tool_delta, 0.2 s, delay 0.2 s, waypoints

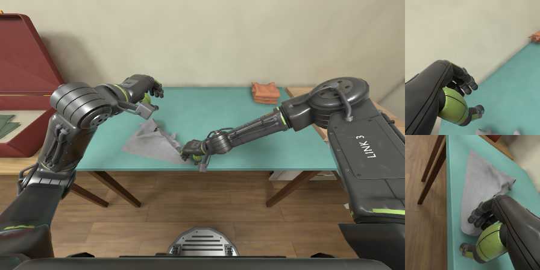R -53 540 326, -9 100 4, -89 -10 45, 38, tips 15 20 124, 21 74 125, 4 74 125, -12 74 122, -28 77 110. L -149 257 382, 13 85 51, -21 53 -82, 29, tips 15 -25 125, 21 -69 125, 4 -69 125, -12 -69 121, -28 -71 109. Base. Head 0 48. Camera 1365, 0 74 67, 100 0 0

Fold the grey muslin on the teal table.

R500501508502500500499t500500500i500500500m500499499r500500500l500500500 L500500500500500501500t500501500i500500501m500500500r500500500l500500500 B500499500
